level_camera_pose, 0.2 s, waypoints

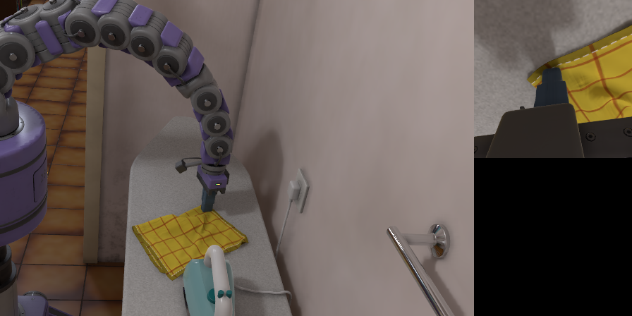R 55 849 1189, 1 100 0, 40 0 -92, 0. Base. Camera 1742, 8 49 87, 99 -16 0
R514712547501600500540500408000 B500500500

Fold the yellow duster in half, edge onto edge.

R516713551501600500534500406000
